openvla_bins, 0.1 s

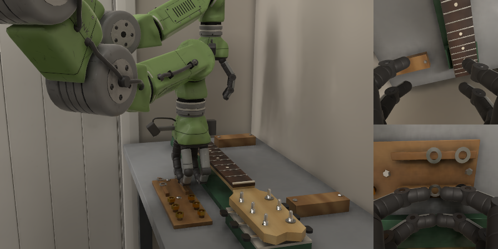R 8 124 937, 0 97 24, -25 -23 94, 10, tips 18 -13 130, 18 13 130, -18 6 129, -18 -6 129. L 62 -82 1178, 0 97 24, -100 -1 3, 66, tips 19 41 146, 18 -41 146, -18 -41 146, -18 41 146. Base. Camera 1222, 0 -97 -24

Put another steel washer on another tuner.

128 125 127 128 128 128 0 128 128 128 128 128 128 128 128 128 128 128 128 128 128 128 128 128 128 134 128 128 128 128 128 128 128 128 128 128 128 128 128 128 128
